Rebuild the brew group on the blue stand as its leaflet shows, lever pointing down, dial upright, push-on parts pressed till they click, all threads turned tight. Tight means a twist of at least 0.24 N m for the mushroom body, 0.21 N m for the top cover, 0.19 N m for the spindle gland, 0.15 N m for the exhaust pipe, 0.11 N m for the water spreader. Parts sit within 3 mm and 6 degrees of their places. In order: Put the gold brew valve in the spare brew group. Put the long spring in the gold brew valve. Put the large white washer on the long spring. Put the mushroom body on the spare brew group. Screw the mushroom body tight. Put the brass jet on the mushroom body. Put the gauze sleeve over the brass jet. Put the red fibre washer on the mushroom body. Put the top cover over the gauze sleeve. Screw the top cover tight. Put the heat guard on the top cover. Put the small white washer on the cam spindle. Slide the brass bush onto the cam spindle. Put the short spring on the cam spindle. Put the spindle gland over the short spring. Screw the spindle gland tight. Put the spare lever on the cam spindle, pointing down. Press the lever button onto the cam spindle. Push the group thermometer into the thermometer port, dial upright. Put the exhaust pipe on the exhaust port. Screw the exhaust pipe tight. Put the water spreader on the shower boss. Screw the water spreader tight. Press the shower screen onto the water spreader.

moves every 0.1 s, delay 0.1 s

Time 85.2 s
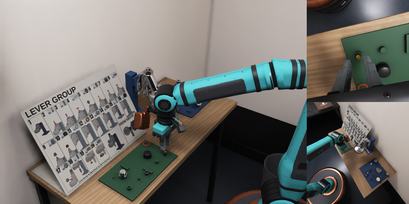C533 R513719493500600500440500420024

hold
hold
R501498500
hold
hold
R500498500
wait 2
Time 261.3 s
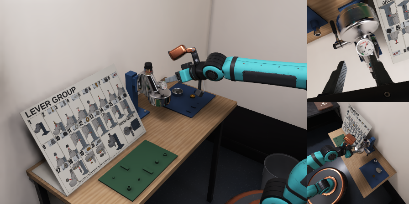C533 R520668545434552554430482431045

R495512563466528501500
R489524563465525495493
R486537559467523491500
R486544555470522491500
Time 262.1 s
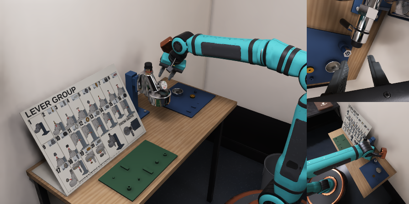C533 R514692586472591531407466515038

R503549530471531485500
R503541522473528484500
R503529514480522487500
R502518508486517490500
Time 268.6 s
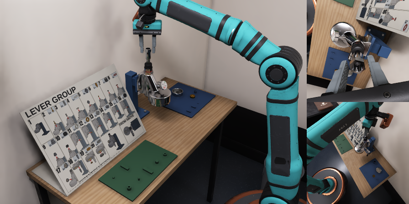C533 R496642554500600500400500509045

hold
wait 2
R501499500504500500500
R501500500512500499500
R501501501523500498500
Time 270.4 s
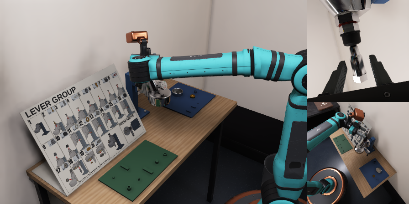C533 R496646555509513599400500509045

hold
R502499499504500500460
R502499499501501500460
R502499499500501500468
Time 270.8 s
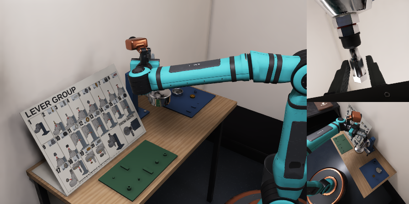C533 R496646555509504600400500509023

hold
R501499500500500500500
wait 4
R499493497500498501500
R495490492501496502500
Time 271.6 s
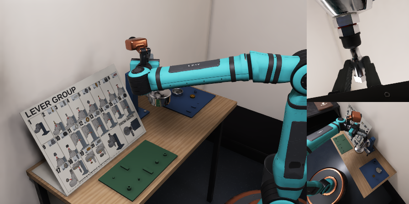C533 R496646554509504600400500509023

R487494479502492503500
R480506469503488504500
R479527466502488502500
R484546470501492499500
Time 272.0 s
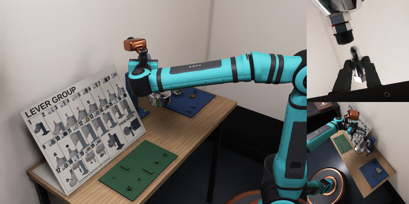C533 R492645549501502600400497501023

R492562478498497495500
R497572485497500492500
R498576488496500489500
R498577489495499488500
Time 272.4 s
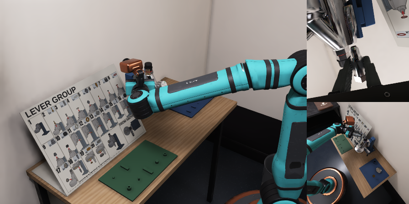C533 R487664540495503600400501495023

R500576490495499491500
R505573492496502496500
R514563498500508504500
R522550505503513510500
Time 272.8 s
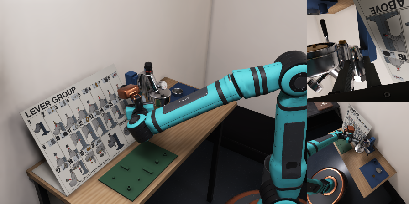C533 R487694537496508600401512495023

R522532514504513510500
R517517521504510508500
R511506528
R507500532
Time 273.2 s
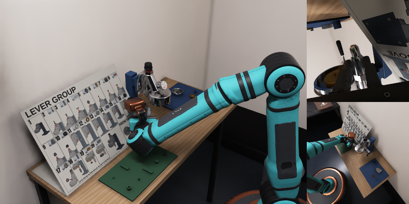C533 R493705542508504600400501508023

R505498530
R504497527
R503498521
R503498516
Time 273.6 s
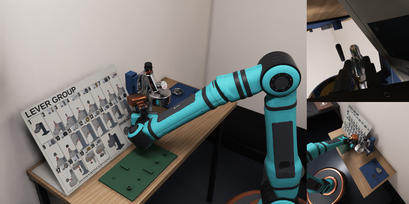C533 R495705552509504599400500509023

R502498509
hold
hold
hold
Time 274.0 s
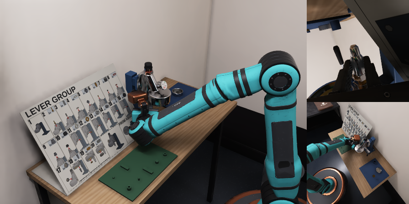C533 R495705555509504600400500509023

R501497500
R501495500
R501493500
R502493500
hold
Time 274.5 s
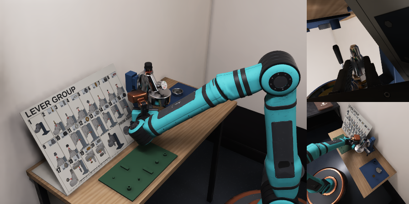C533 R495704555509504600400500509023

hold
R501497499
hold
hold
R501499498500495500500
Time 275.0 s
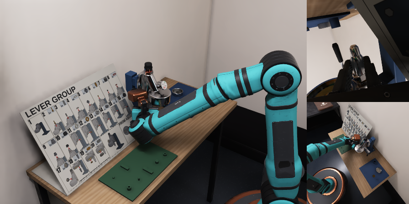C533 R495703556509504600400500509023

R501499498500489500500
R501499498500486500500
R501499498500487500500
R501499498500492500500
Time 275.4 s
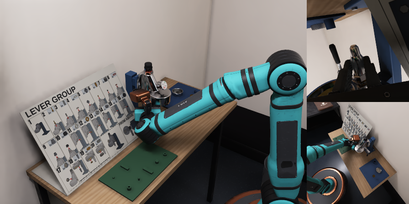C533 R495703556497504600400500497023

hold
R501500498
R501502498
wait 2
R501500498
R501499498500499500510
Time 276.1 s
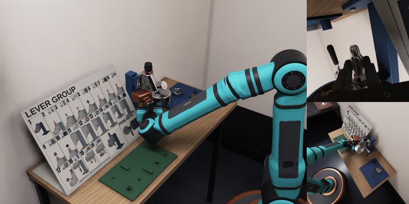C533 R495703556492504600400500492023

R501499498500499500508
hold
hold
hold
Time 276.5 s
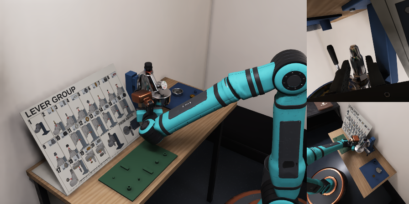C533 R495704555492504600400500492031

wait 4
R502498496
R502498491
R502498488
R501498488501501500500
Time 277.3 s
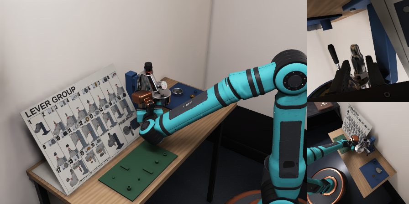C533 R495703553492504600400500492031

R499497491502503501500
R497497494503504501500
R497497496
R499497498502502500500
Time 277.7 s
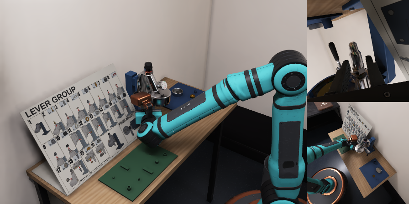C533 R494703550495501600400500495031

R501498499
hold
hold
R497499500500500500481
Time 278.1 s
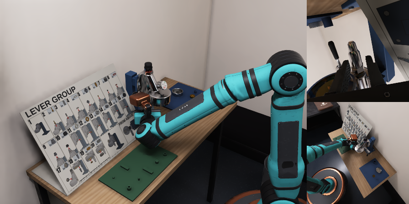C533 R494703550496500600400500496031

R493499501
R493499503
R497498506
R502498505
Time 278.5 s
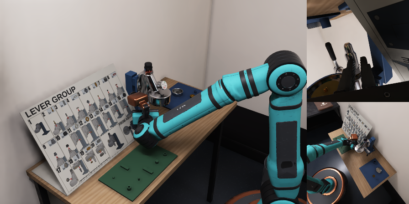C533 R491703551496500600400500496012

R504498504
R508498502
R512498502
R515498503
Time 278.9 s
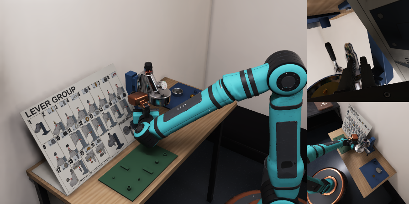C533 R493703552495500600400500495011

R516498503
R516499503
R515499502
R512499499
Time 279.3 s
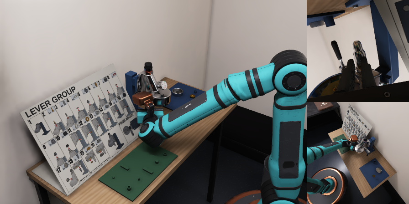C533 R498703552495500600400500495012

R505499494
R487499492
R471499494
R472499502
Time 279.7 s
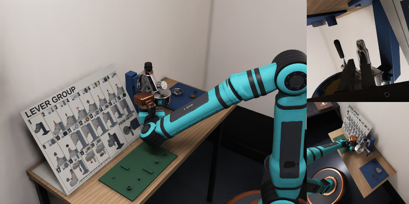C533 R497703551495500600400500495012

R485499508
R505498509
R518498506
R525498505
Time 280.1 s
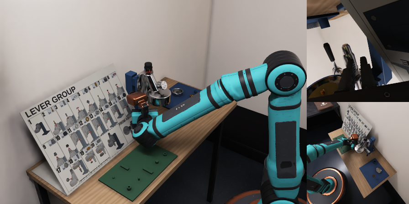C533 R491703552496500600400500496011

R527498503
R520498499
R510499494
R489499492
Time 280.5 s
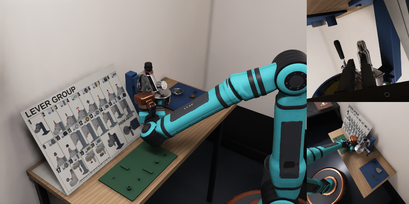C533 R499703552495500600400500495012

R471499494
R471499501
R485498508
R505498509
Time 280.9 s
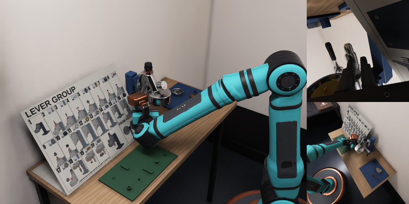C533 R491703551496500600400500496012

R518498506
R525498504
R527498503
R520498499
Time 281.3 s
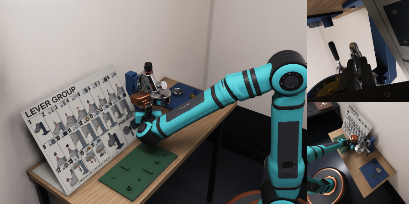C533 R496703552495500600400500495012

R510499494
R488499493
R471499494
R471499501
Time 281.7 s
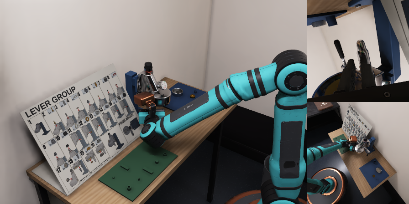C533 R497703551495500600400500495012

R485498507
R505498508
R518498506
R526498505
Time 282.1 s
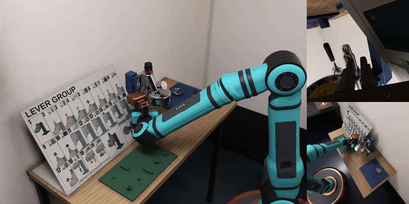C533 R492703552496500600400500496011

R527498503
R521498499
R510499494
R488499493
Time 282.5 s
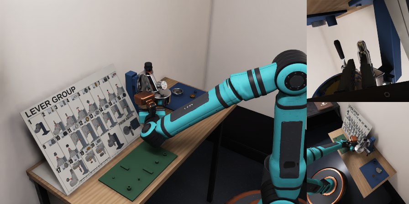C533 R499703552495500600400500495012

R470499494
R471499501
R485499507
R505498508
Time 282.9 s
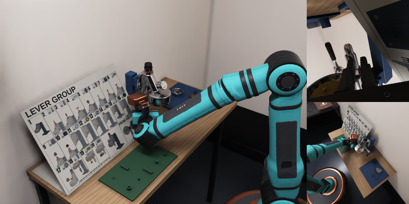C533 R490703551496500600400500496012

R518498506
R526498505
R527498503
R521498499
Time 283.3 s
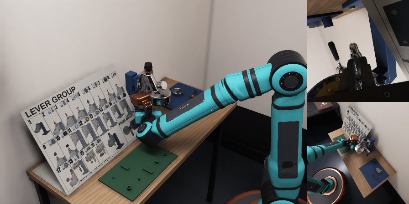C533 R496703552495500600400500495012

R510499494
R488499493
R470499494
R471499501
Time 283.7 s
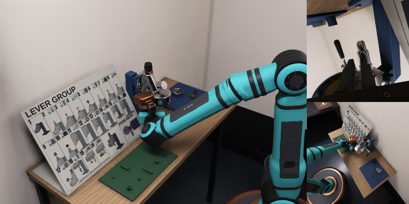C533 R495703551496500600400500496012

R485498507
R505498508
R518498506
R526498505
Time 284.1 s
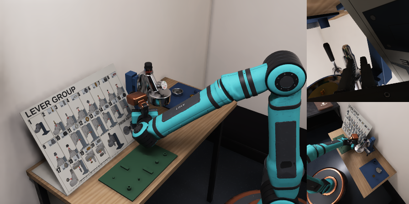C533 R492703552496500600400500496011

R528498503
R521499499
R510499494
R488499492
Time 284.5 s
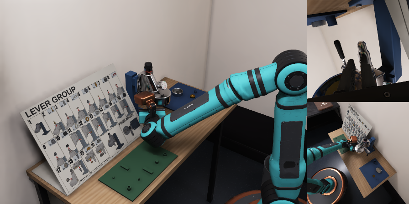C533 R499703552495500600400500495012

R470499494
R471499501
R485498508
R505498509
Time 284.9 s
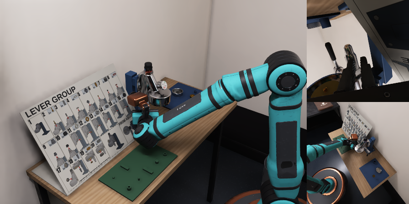C533 R490703551496500600400500496012

R518498506
R526498505
R527498503
R521498499
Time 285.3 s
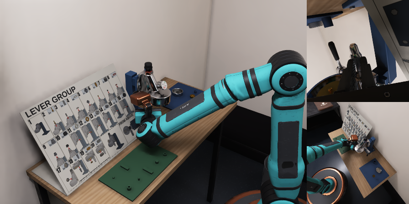C533 R497703552495500600400500495012

R511499494
R495499493
R482499494
R482499497
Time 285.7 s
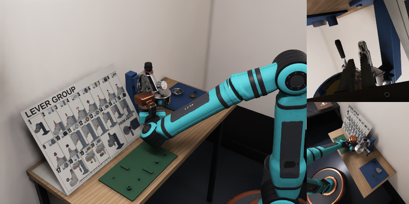C533 R497703551496500600400500496012

hold
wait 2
R501499500
hold
R499499500
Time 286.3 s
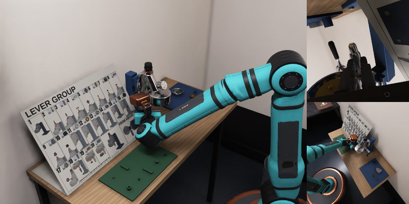C533 R494703550496500600400500496012

R495498500
R492498503
R492498507
R499498508
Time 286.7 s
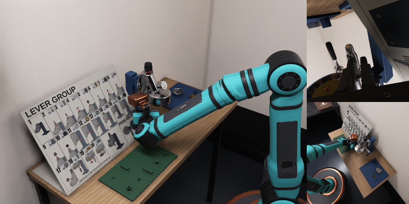C533 R492703551496500600400500496012

R511498506
R521498504
R527498504
R524499501
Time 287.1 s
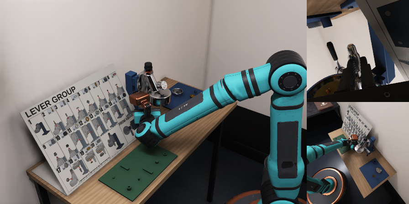C533 R494703552496500600400500496012

R516499495
R499499493
R477499492
R469499497
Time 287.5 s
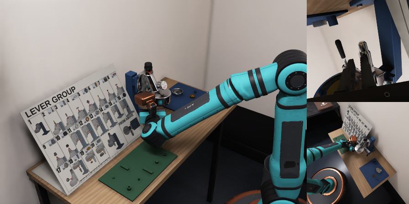C533 R497703551496500600400500496012

R477499505
R496498509
R512497508
R522498505
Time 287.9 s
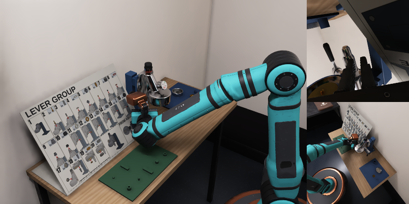C533 R491703552496500600400500496011

R527498504
R525498502
R518498496
R501498493
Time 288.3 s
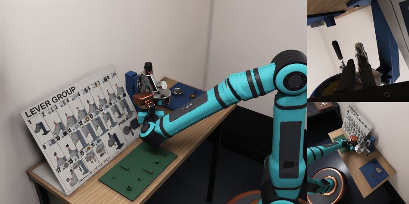C533 R499703552495500600400500495012

R478499492
R468500497
R476499505
R495498509
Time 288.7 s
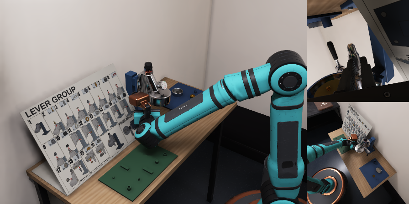C533 R492703551496500600400500496012

R512497507
R523498505
R530498504
R526498502
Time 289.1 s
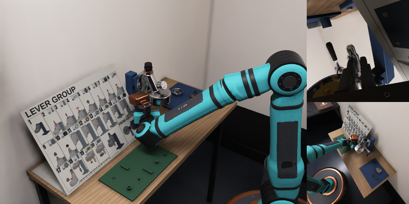C533 R496703552495500600400500495013

R516499496
R506499494501503500500
R496499494502506500500
R489498496503510500519
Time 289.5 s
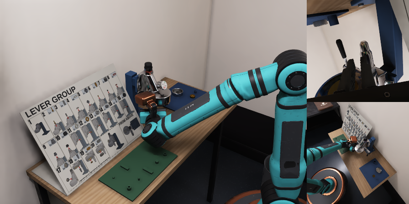C533 R499703551498499600400500498012

R487498498504512500500
R489497501503510500500
R495497506502507500500
R500497511
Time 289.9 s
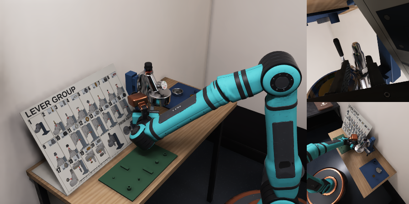C533 R495702551509496599400500509031

R502497513
R502498511
hold
hold
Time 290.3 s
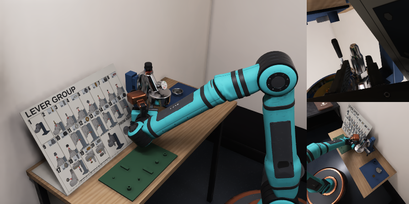C533 R495702555511496599401500511031

R501499500
R501499500500500500469
hold
hold
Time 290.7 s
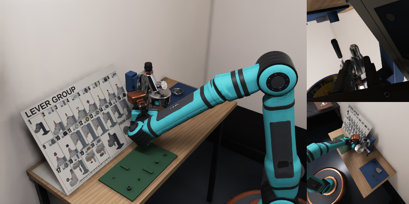C533 R495702555511496599401500511023

hold
R501499500500499500500
R501499500500493500500
R501499500500486500500
R501499500500481500500
R501499500500482500500
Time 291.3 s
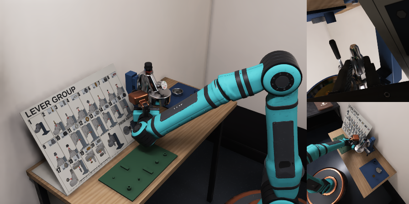C533 R495702555498496600400500498023

R501499500500488500500
R501499499500494500510
R501499499500497500508
hold
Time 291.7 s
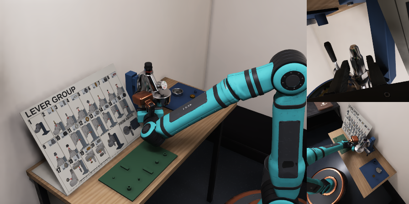C533 R495702555489495599401501489033

hold
R502498500500501501500
R501498500500507501500
R501498500500514501500
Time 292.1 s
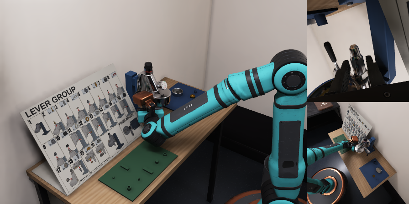C533 R495702555490495599401500490031

R501499500500517500500
R501499500500517500500
R502499499500512500500
hold
